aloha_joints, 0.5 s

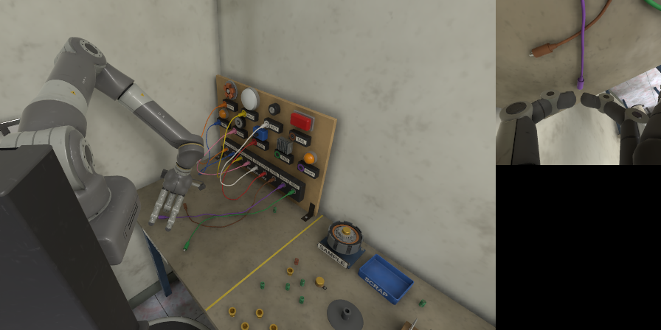R joints -15 73 -44 117 -70 -79 -65, 422 -73 60, -7 42 -90, -99 7 11, 6, tips 0 -16 158, 30 125 157, 0 13 160, -30 125 157. Torso joints 935. Base. Camera -367 -329 798, 82 -6 -58, -7 -100 0
[-0.268, 1.281, -0.772, 2.043, -1.220, -1.377, -1.130, 0.04, 0.000, -0.016, 0.158, 0.030, 0.125, 0.157, 0.000, 0.013, 0.160, -0.030, 0.125, 0.157, 0.935, 0.000, 0.000, 0.000]

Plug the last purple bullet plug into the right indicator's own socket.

[-0.265, 1.331, -0.731, 2.015, -1.170, -1.348, -1.149, 0.04, 0.000, -0.016, 0.158, 0.030, 0.125, 0.156, 0.000, 0.013, 0.160, -0.030, 0.125, 0.157, 0.934, 0.000, 0.000, -0.001]
